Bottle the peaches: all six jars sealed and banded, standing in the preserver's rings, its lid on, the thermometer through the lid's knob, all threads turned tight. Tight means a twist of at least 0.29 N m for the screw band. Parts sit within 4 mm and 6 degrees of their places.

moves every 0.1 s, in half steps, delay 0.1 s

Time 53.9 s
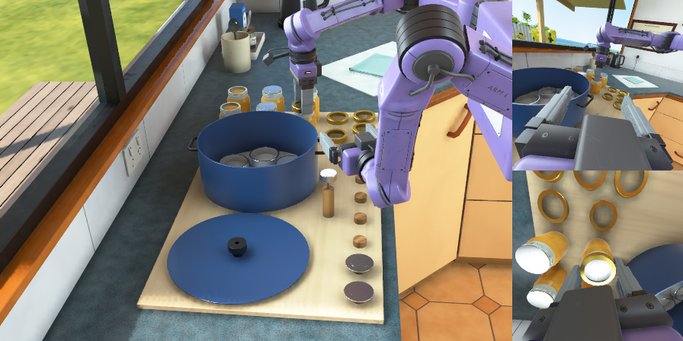C531 R518682622499600500519500402062e594619657 L535661544475500597597500525094e555583460

R501508502499588498500
R501508502499618498500e500496500
R501508502500640500500e500498500
R501508502500648500500
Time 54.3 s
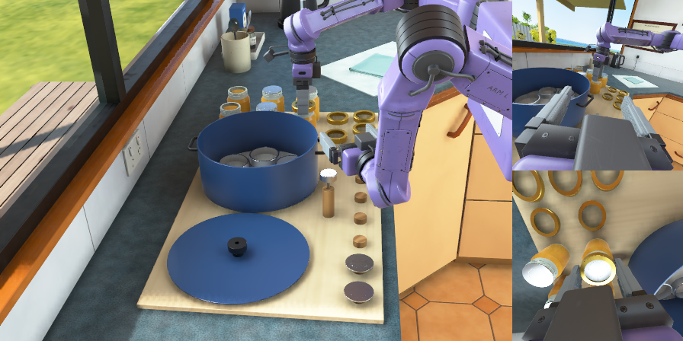C531 R518682622499600500472500404062e594618657 L535661544475500597597500525094e555583460

R501508502498650499500
R501508502498652499500
R501508502498652499500
R501508502500652500500e495490496
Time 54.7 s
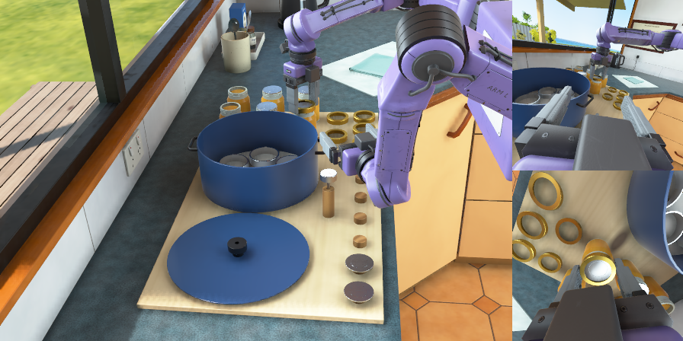C531 R518683622499600500411499455062e594616657 L535661544475500597597500525094e554583460

R501508502500652500500e495490496
R502508501500652500500e497492497
R502508501498652499500e497490497
R502508501498652499500e497490497
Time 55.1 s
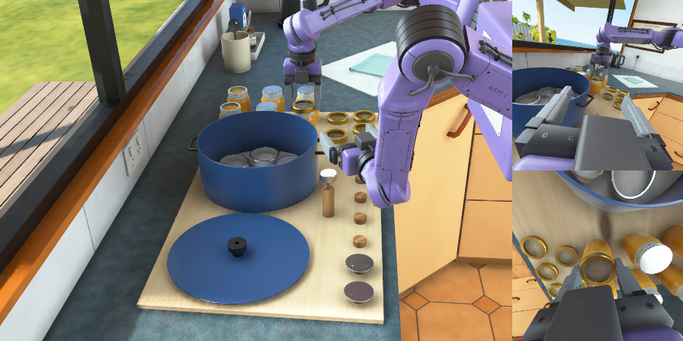C531 R518683622500600501406499535062e593614656 L535661544475500597597500525094e555583460

R502508501498652499500e497488497
R502508501500652500500e497486497
R502508501500652500500e497488497
R502508501500652500500e497488497
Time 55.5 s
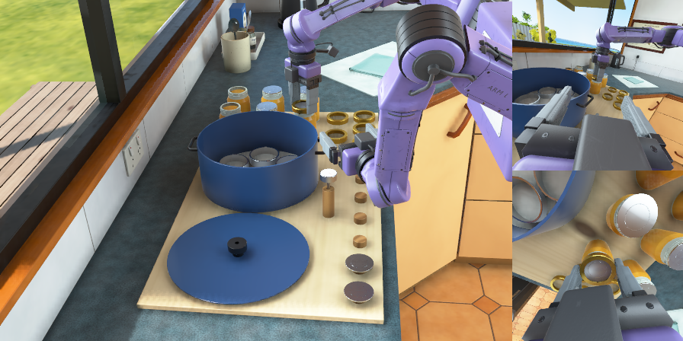C531 R518683622500600500463500593062e593612656 L535661544475500597597500525094e555583460

R502508501498652499500e499488498
R502508501498652499500e499488498
R502508501498652499500e497482495
R502508501498652499500e497484495
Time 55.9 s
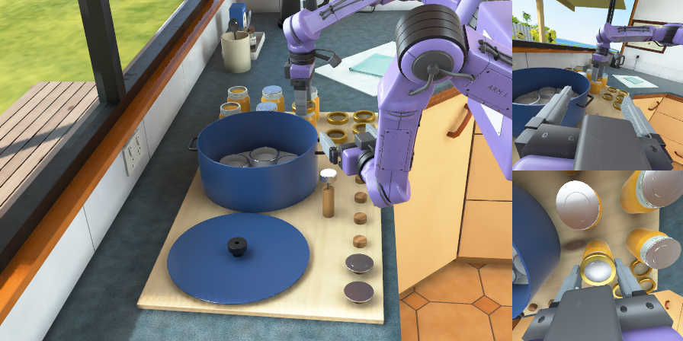C531 R518683622500600500533500594062e593610656 L535661544475500597597500525094e554583460

R502508501498652499500e497484495
R502508501498652499500e497484495
R502508501498652499500e497484495
R502508501498646499500e494480492
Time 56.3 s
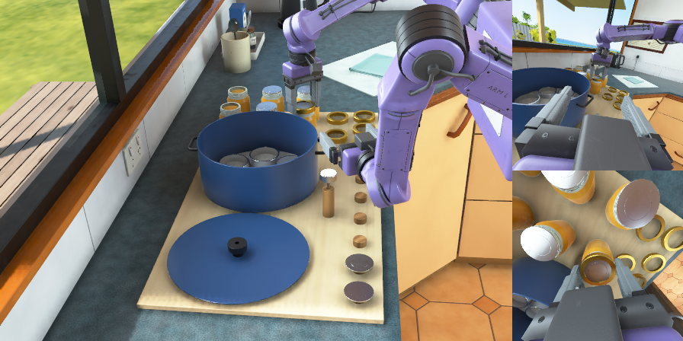C531 R518683622500600500592500539062e592607655 L535661544475500597597500525094e555583460

R502508501500608500500e497486495
hold
hold
hold
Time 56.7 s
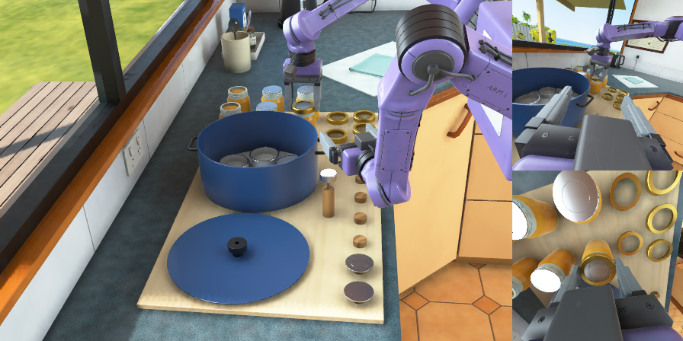C531 R518683622500600500597500474062e592604654 L535661544475500597597500525094e554583460

hold
hold
R502494501
R502478501500496500500
R502450499500474500500
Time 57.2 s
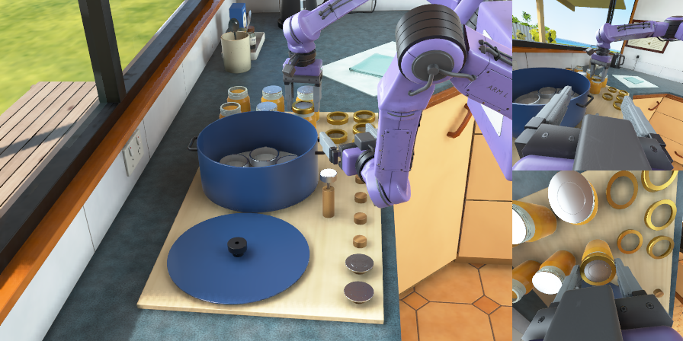C531 R518683622500600500596500473062e592604654 L535662544475500597597500525094e554583460

R501422496500442500500
R501404488500406500500e510486501
R504398480500378500500e506490500
R507400469500360500500e504492499
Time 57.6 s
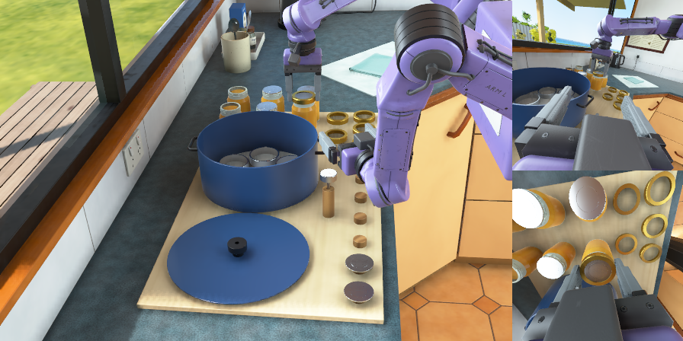C531 R518674622500600500600500497062e594602654 L535661544475500597597500525094e555583460

R508406459500352500500e499488496
R511416445500350500500e491490493
R515426432500350500500
R519440420500350500500
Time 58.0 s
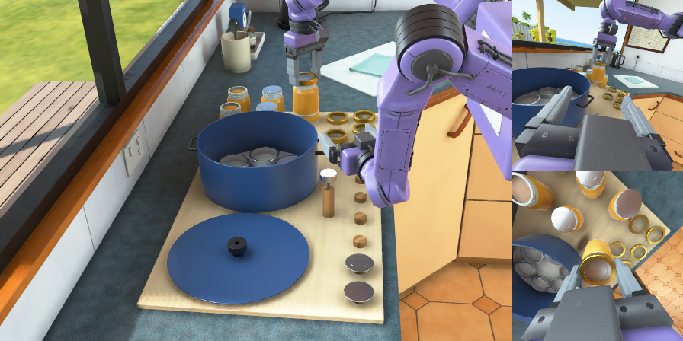C531 R519658615500600500566500575062e593601653 L535661544475500597597500525094e554583460

R519454412500352500500e475494485
R520466408500352500500e468498481
R521476404500352500500e464502479
R522484402500350500500e459504476
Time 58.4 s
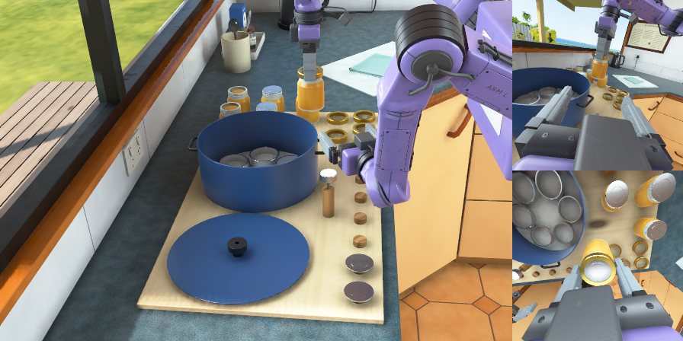C531 R522651601500600500490500599062e589600651 L535662544475500597597500525094e555583460

R522492400500350500500e457508475
R522496402500352500500e454510472
R524498403500352500500e451514467
R524496403500352500500e450516465
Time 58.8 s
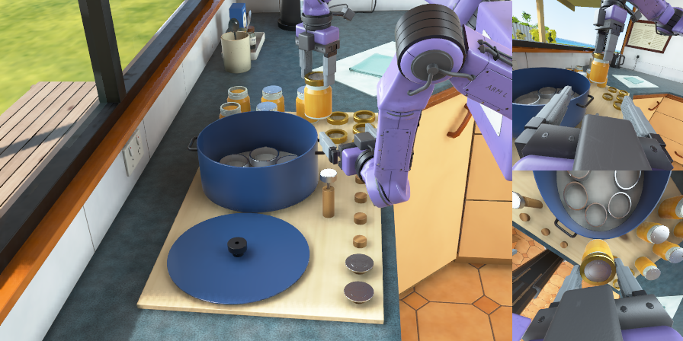C531 R526650586500600501420500560062e582601646 L535661544475500597597500525094e555583460

R524498401500352500500e447518460
R524496401500352500500e444522455
R522498400500352500500e441528450
R522498402500350500500
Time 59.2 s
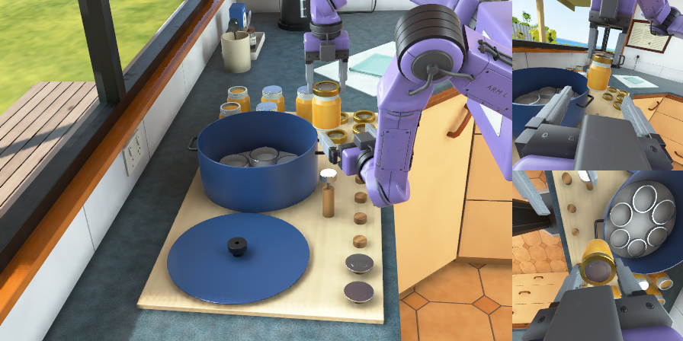C531 R529650570500600501402500482062e573605639 L535662544475500597597500525094e555583460

R524498403498352499500
R524498403498354499500e445534437
R525498405498360499500e447538431
R523498413500384500500e453534432
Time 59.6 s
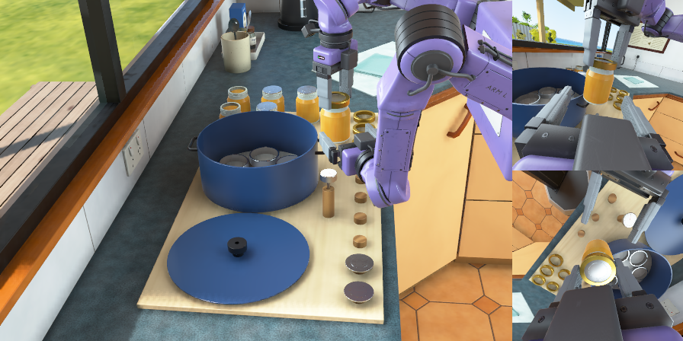C531 R533650555500600500446500416062e564610629 L535662544475500597597500525094e555583460

R520498423500416500500
R516496438500452500500
R514498450
R511498470
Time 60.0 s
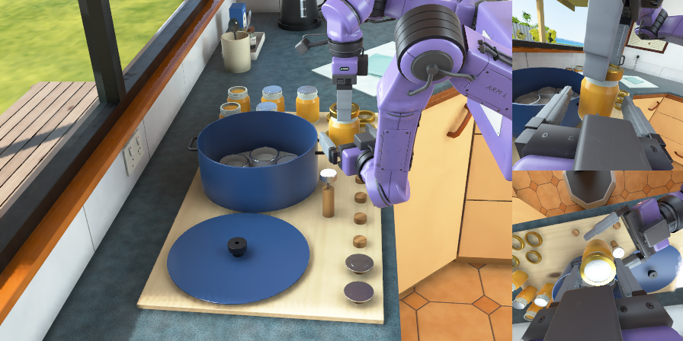C531 R535650543500600500488500401062e559612622 L535662544475500597597500525094e555583460

hold
hold
R500496500
R500496500
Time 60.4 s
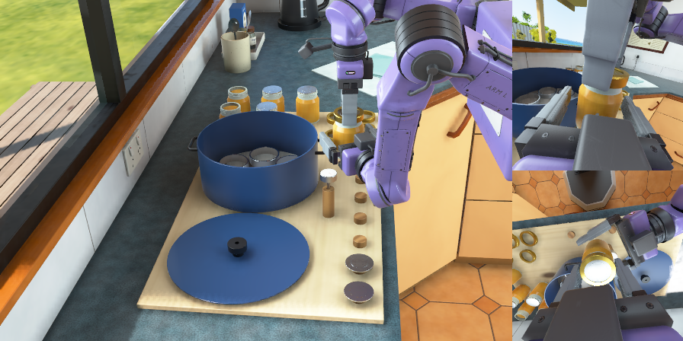C531 R537650540500600500491500400062e558612619 L535662544475500597597500525094e554583460

hold
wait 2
L502500501500500500461
hold
hold
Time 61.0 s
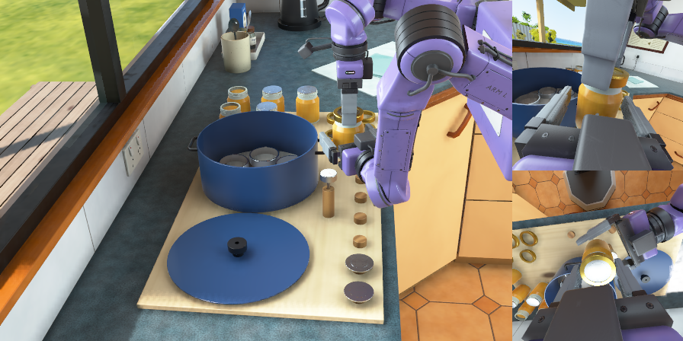C531 R536650539500600500491500400062e558612619 L535662544475500597597500525074e554583460

hold
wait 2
R502498501500512500500
R502498501500532500500
R502498501500566500500e507476506
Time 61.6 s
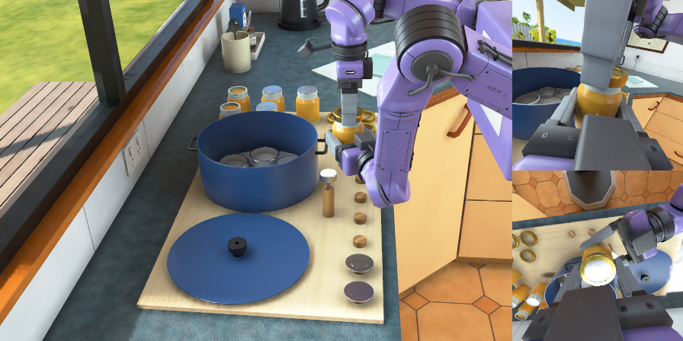C531 R536650539500600500490500400062e558612619 L535662544475500597597500525067e554583460

R502498501500600500500
R502498501500624500500e513450504
R502498501500638500500
R502498501500642500500e518440501
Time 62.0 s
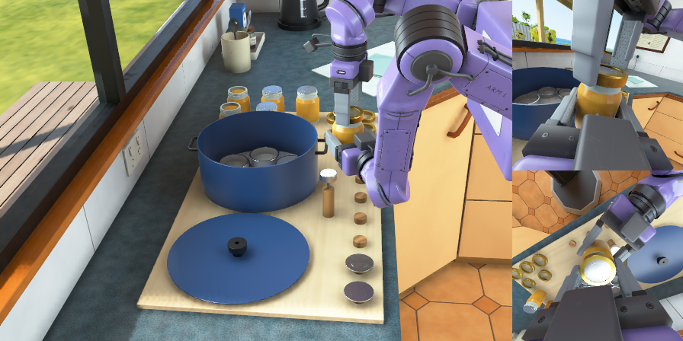C531 R536650540500600500448500415062e559606620 L535662544475500597597500525067e554584461

R502498501500644500500
R502498501500644500500e521440493
R502498501501644498500
R502498501501646498500e522440488
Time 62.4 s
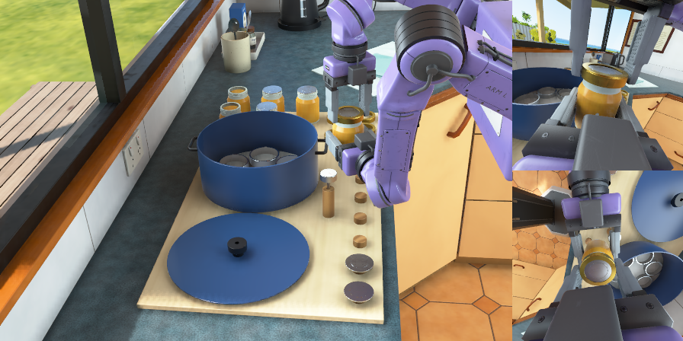C531 R536650540499600500403499477062e562597620 L535662544475500597597500525067e554584460

R502498501501646498500
R502498501501646498500e526440482
R502498501501644498500
R502498501501644498500e531442478
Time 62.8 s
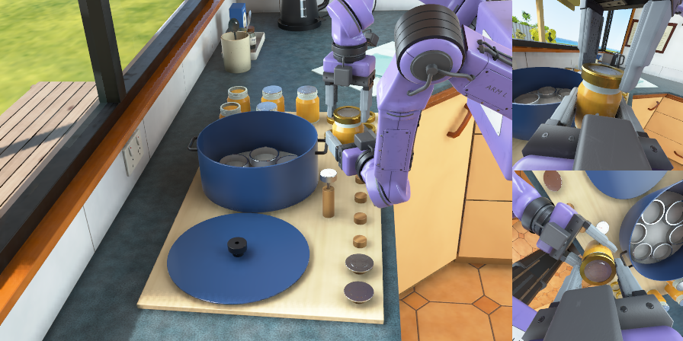C531 R536650540500600500422500562062e567584617 L535662544475500597597500525067e554583461

R502498499500644500500
R502498499500644500500e533444472
R502498499500644500500
R502498501500644500500e537446465
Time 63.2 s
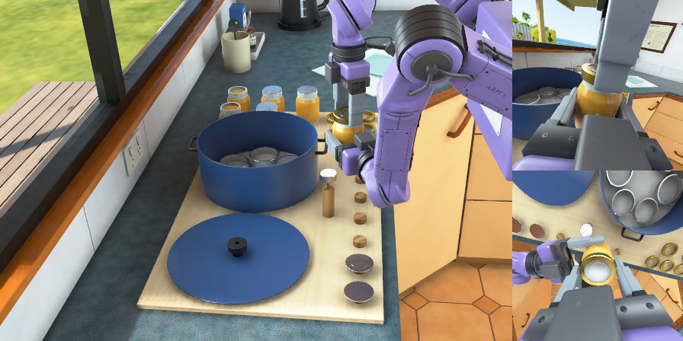C531 R536650539500600500489500599062e573575612 L535662544475500597597500525067e554584460

R502500501500644500500
R502498501500644500500e542448454
R502498501501644498500
R502498499502630499500e541456449
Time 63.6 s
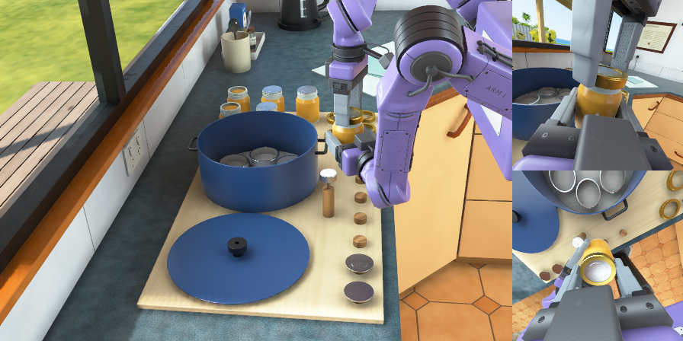C531 R536650539500600499564500577062e580566606 L535662544475500597597500525067e554584460

R502498501502606499500
R502498501502580501500
R502498501500558500500
R502498501500540500500
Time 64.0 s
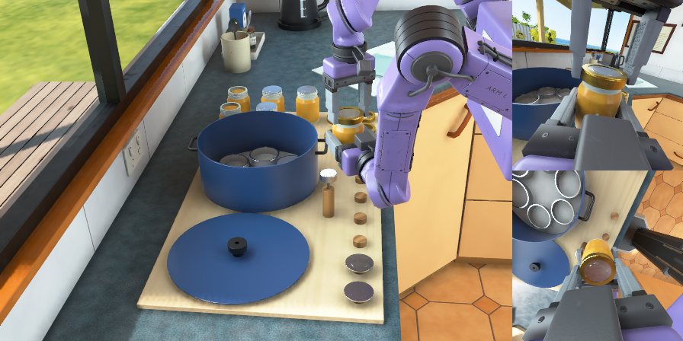C531 R536650539500600499596500530062e585561600 L535662544476500597597500524067e554583461

R502500501501526498500
hold
hold
hold
